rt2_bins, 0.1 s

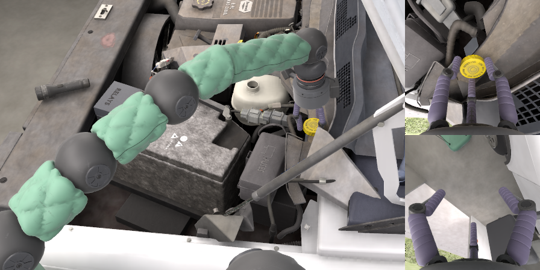R 492 56 1542, 0 0 -100, 0 100 0, 102. L 456 781 1249, 14 3 -99, 25 97 7, 51. Camera 518 -108 2148, -26 63 -73, 95 32 -5

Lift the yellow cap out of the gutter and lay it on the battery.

0 128 128 128 128 128 128 0 126 127 136 125 127 141 153
